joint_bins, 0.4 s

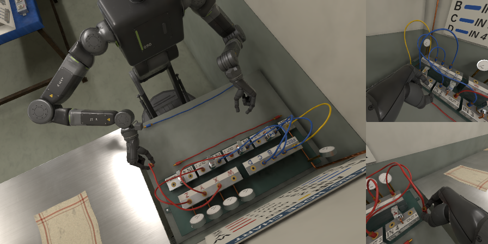R joints 47 68 -71 128 8 -72 144, 470 -280 155, 59 37 -72, 56 -83 2, 2, tips 16 35 124, 16 59 126, 7 45 63, -10 43 56, -22 42 50. L joints 20 34 -28 128 6 -83 101, 483 179 185, 50 -48 -72, -69 -72 0, 13, tips 15 -27 124, 15 -66 125, 7 -43 74, -10 -40 66, -21 -39 60. Torso joints 391. Base. Camera 725 -203 1076, -35 14 -93, 51 86 -7

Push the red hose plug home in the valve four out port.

126 100 113 97 99 128 133 0 128 128 128 128 128 128 128 128 128 128 128 128 128 128 128 127 128 128 128 128 129 128 34 128 128 128 128 128 128 128 128 128 128 128 128 128 128 128 129 128 128 128
